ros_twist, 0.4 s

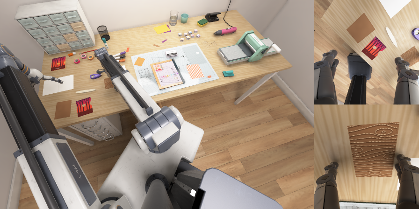R 549 -414 18, -5 4 -100, 72 -70 -6, 126, tips 0 -75 146, 12 75 146, -12 75 146. L 663 -100 226, 0 0 -100, 0 -100 0, 126, tips 0 75 145, 12 -74 147, -12 -74 147. Camera -9 -55 799, 21 -39 -89, -88 -48 0

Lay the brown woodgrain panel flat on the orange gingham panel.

right_twist: {linear: {x: -0.044, y: 0.104, z: 0.002}, angular: {x: 0.04, y: 0.04, z: 0.01}}
right_gripper: {position: 0.121}
right_thumb: {thumb_x: 0.000, thumb_y: 0.000, thumb_z: 0.000}
right_index: {index_x: 0.000, index_y: -0.003, index_z: 0.001}
right_middle: {middle_x: 0.000, middle_y: 0.000, middle_z: 0.000}
left_twist: {linear: {x: 0.000, y: 0.000, z: 0.000}, angular: {x: 0.00, y: 0.00, z: 0.00}}
left_gripper: {position: 0.126}
left_thumb: {thumb_x: 0.000, thumb_y: 0.000, thumb_z: 0.000}
left_index: {index_x: 0.000, index_y: 0.000, index_z: 0.000}
left_middle: {middle_x: 0.000, middle_y: 0.000, middle_z: 0.000}
